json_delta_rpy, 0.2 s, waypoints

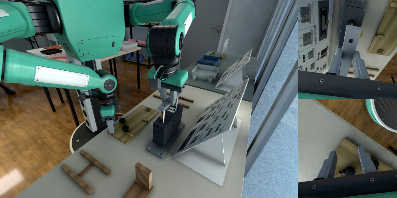R 438 -172 37, 0 0 -100, -81 58 0, 43. L 629 -44 195, -5 26 -96, -98 -18 0, 22. Base. Camera 875 -399 462, -59 61 -53, 72 70 1

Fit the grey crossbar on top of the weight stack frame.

{"right": {"position": {"x": -1.2, "y": -0.1, "z": 27.1}, "rotation": {"roll": -0.1, "pitch": -0.1, "yaw": -0.9}}, "left": {"position": {"x": -0.7, "y": 0.2, "z": 1.9}, "rotation": {"roll": 0.0, "pitch": -0.1, "yaw": -0.2}, "grip": 0.10}, "base": {"forward": 0.5, "left": -0.6, "turn_left": 0.0}}
